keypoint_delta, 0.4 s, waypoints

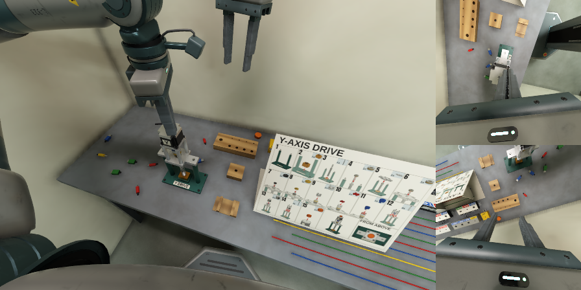R 56 210 490, -1 100 -1, -73 0 69, 60. L -120 294 298, 0 100 0, 7 0 -100, 3. Base. Head 9 50. Camera 1397, 0 77 64, 100 0 0

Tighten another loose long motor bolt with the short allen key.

R500500500 L499494501512499510489499489 B500500500 E500499
